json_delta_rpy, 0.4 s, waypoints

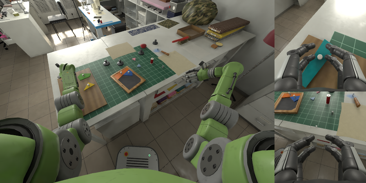R 646 -353 121, 46 55 -69, 77 -64 0, 27, tips 18 -22 146, 18 22 147, -18 22 147, -18 -22 146. L 664 652 48, 37 64 -67, 87 -50 0, 27, tips 18 21 146, 18 -21 147, -18 -22 146, -18 21 146. Base. Camera 107 4 666, 57 3 -82, 5 -100 0

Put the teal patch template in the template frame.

{"right": {"position": {"x": -0.2, "y": 0.0, "z": 0.1}, "rotation": {"roll": 0.1, "pitch": 0.0, "yaw": 0.0}, "index": {"index_x": 0.0, "index_y": -0.3, "index_z": -0.8}, "middle": {"middle_x": 0.0, "middle_y": -0.1, "middle_z": 0.0}, "ring": {"ring_x": 0.0, "ring_y": -0.1, "ring_z": 0.0}}, "left": {"position": {"x": -0.3, "y": 0.1, "z": -1.1}, "rotation": {"roll": 0.0, "pitch": -0.1, "yaw": 0.0}, "grip": 0.14, "thumb": {"thumb_x": 0.0, "thumb_y": -4.0, "thumb_z": 0.0}, "index": {"index_x": 0.0, "index_y": 6.0, "index_z": -1.0}, "middle": {"middle_x": 0.0, "middle_y": 4.0, "middle_z": 0.0}, "ring": {"ring_x": 0.0, "ring_y": -5.0, "ring_z": 0.0}}, "base": {"forward": 0.2, "left": -0.1, "turn_left": 0.0}}
